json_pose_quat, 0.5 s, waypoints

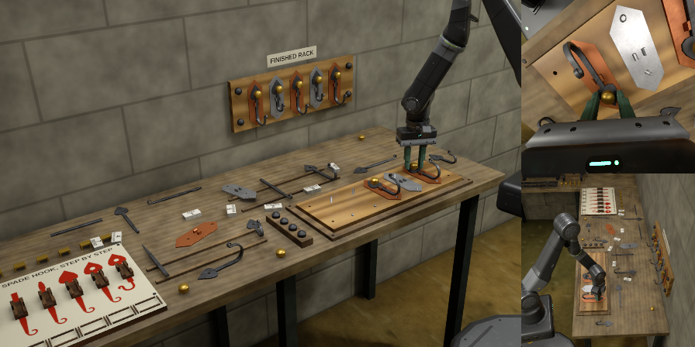R 457 84 845, 0 1 -100, 58 82 1, 32. Base. Camera -402 1426 1572, 69 -58 -43, -66 -75 -5
{"arm": {"position": [0.457, 0.084, 0.845], "rotation": [0.000, 0.303, 0.953, 0.004], "gripper": 0.032}, "base": [0.000, 0.000, 0.000]}

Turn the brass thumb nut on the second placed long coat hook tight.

{"arm": {"position": [0.456, 0.085, 0.845], "rotation": [0.001, -0.284, 0.959, 0.000]}}
